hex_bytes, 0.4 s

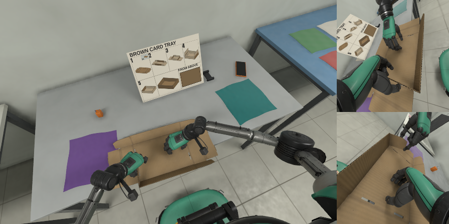R 11 784 243, 0 100 0, -96 0 -28, 48, tips 14 15 124, 21 78 125, 4 78 125, -12 78 122, -28 80 109. L -154 726 146, 0 100 -1, -58 0 -82, 32, tips 15 -15 125, 15 -80 125, 6 -43 74, -9 -40 66, -21 -39 60. Base. Camera 1601, -3 86 51, 100 4 0

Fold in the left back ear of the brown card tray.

8008008008008008007A880F8097FB80080080080080080080080080080080080071F8646FD800800800B808097C97F480083D800800800800800800800800800800800800800
